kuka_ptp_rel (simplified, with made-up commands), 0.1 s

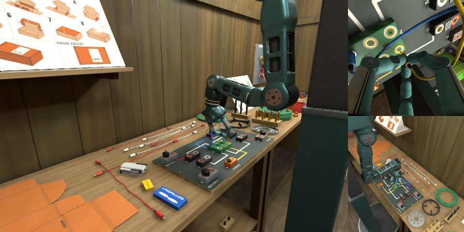R joints 6 -16 119 7 -97 136, 239 -56 73, -39 -32 -86, -66 -55 51, 5, tips 0 -9 149, 10 6 150, -10 6 150. Torso joints 766. Base. Camera -174 689 396, 69 -68 -27, -71 -70 -3

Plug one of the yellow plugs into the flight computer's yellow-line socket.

PTP_REL {A1 -0.63, A2 -0.16, A3 -0.25, A4 -0.56, A5 0.39, A6 0.01}
GRIP(31.3)
